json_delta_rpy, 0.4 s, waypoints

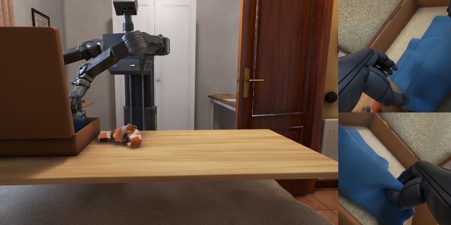R 489 -274 887, 16 8 -98, 88 44 18, 2, tips 15 39 101, 14 55 105, 3 52 105, -11 49 103, -24 49 92. L 454 -99 932, -2 0 -100, -100 -2 2, 50, tips 13 -8 105, 18 -71 105, 3 -71 105, -10 -71 103, -23 -72 92. Base. Camera 1378 597 1090, -96 -25 -15, -25 97 0

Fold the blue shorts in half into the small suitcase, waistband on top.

{"right": {"position": {"x": -0.1, "y": -0.2, "z": 0.5}, "rotation": {"roll": -0.1, "pitch": 0.1, "yaw": -0.3}, "grip": 0.00, "thumb": {"thumb_x": 3.4, "thumb_y": 25.5, "thumb_z": -16.1}, "index": {"index_x": 2.7, "index_y": -23.3, "index_z": -9.2}, "middle": {"middle_x": 0.1, "middle_y": -9.9, "middle_z": -4.2}, "ring": {"ring_x": 0.9, "ring_y": -0.4, "ring_z": -0.3}, "little": {"little_x": 0.3, "little_y": 1.6, "little_z": 0.0}}, "left": {"position": {"x": 59.7, "y": -22.3, "z": -10.7}, "rotation": {"roll": 0.0, "pitch": 8.0, "yaw": -1.5}, "thumb": {"thumb_x": 0.2, "thumb_y": 0.3, "thumb_z": 0.0}, "index": {"index_x": 0.0, "index_y": 0.3, "index_z": 0.0}, "middle": {"middle_x": 0.0, "middle_y": 0.3, "middle_z": 0.0}, "ring": {"ring_x": 0.0, "ring_y": 0.4, "ring_z": 0.0}, "little": {"little_x": 0.2, "little_y": 1.6, "little_z": 0.0}}, "base": {"forward": 0.3, "left": -0.8, "turn_left": 0.0}}
